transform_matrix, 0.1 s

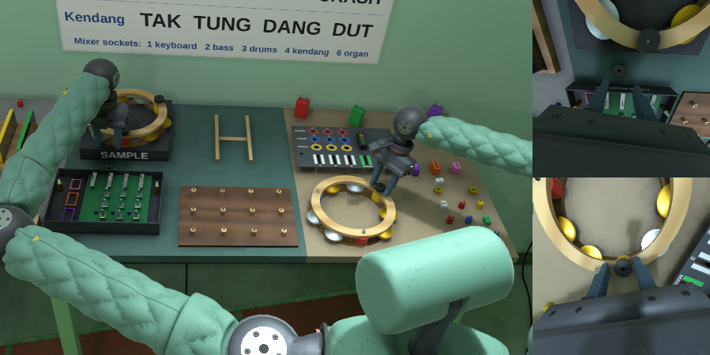R 776 -32 50, -15 15 -98, 72 70 0, 42. L 741 719 102, 0 -1 -100, 0 -100 1, 42. Base. Camera -487 271 1166, 74 1 -67, 10 -99 10
right matrix: -0.681 0.717 -0.149 0.776 0.701 0.697 0.151 -0.032 0.212 -0.002 -0.977 0.050; gripper: 0.042
left matrix: 1.000 0.003 0.002 0.741 0.003 -1.000 -0.007 0.719 0.002 0.007 -1.000 0.102; gripper: 0.042
base: 0.000 0.000 0.000

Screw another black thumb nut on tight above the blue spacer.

right matrix: -0.681 0.717 -0.149 0.776 0.701 0.697 0.150 -0.032 0.212 -0.002 -0.977 0.050
left matrix: 1.000 0.010 0.000 0.742 0.010 -1.000 -0.001 0.724 0.000 0.001 -1.000 0.061
